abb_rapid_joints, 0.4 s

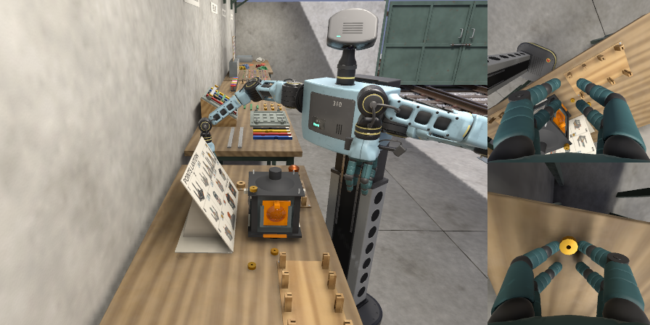R joints 93 99 -128 77 -75 55 -2, 279 -626 11, 4 7 -100, -90 44 0, 23, tips 18 -19 131, 19 20 131, -19 19 131, -19 -18 131. L joints 106 85 -85 134 106 -104 -106, 325 291 296, 0 0 -100, 93 37 0, 22, tips 19 19 131, 19 -19 131, -19 -19 131, -19 19 131. Torso joints 737. Base. Camera 998 726 676, -53 -75 -39, -82 58 0
T_ROB_R: MoveAbsJ [92.7,98.6,-128.4,76.6,-75.3,55.2,-1.6], vmax, fine, tool0;
T_ROB_R: g_MoveTo 23.0;
T_ROB_R: Set_thumb [18.2,-19.4,131.4];
T_ROB_R: Set_index [18.6,19.8,131.1];
T_ROB_R: Set_middle [-18.6,18.6,131.1];
T_ROB_R: Set_ring [-18.6,-18.4,131.2];
T_ROB_L: MoveAbsJ [106.0,84.5,-84.8,134.5,106.3,-103.9,-106.1], vmax, fine, tool0;
T_ROB_L: g_MoveTo 21.6;
T_ROB_L: Set_thumb [18.5,18.6,131.4];
T_ROB_L: Set_index [18.6,-19.2,130.8];
T_ROB_L: Set_middle [-18.6,-19.3,131.1];
T_ROB_L: Set_ring [-18.6,19.1,130.9];
Set_torso [736.8];
Set_base [0.0,0.0,0.0];

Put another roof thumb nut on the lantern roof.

T_ROB_R: MoveAbsJ [92.7,98.6,-128.4,76.5,-75.2,55.2,-1.7], vmax, fine, tool0;
T_ROB_R: g_MoveTo 4.6;
T_ROB_R: Set_thumb [18.2,-6.5,126.7];
T_ROB_R: Set_index [18.6,0.3,123.6];
T_ROB_R: Set_middle [-18.6,-0.2,124.0];
T_ROB_R: Set_ring [-18.6,-0.1,124.0];
T_ROB_L: g_MoveTo 22.0;
T_ROB_L: Set_thumb [18.5,18.5,131.4];
T_ROB_L: Set_index [18.6,-19.2,130.9];
T_ROB_L: Set_middle [-18.6,-19.6,131.1];
T_ROB_L: Set_ring [-18.6,19.8,130.9];
Set_base [0.0,0.1,0.0];
